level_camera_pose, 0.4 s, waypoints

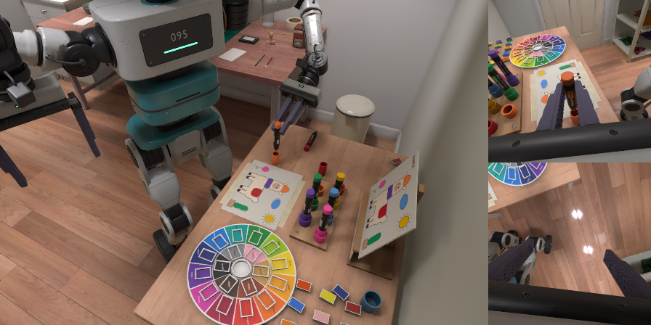R -377 423 438, 0 100 0, -81 0 -59, 128. L 96 611 777, -53 50 -69, -79 0 61, 19. Base. Camera 759, -2 70 72, 100 2 0
R406606360500600500419500441128 L524653444447550431421500561019 B500500500

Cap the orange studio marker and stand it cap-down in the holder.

L524665444448552432420500560000
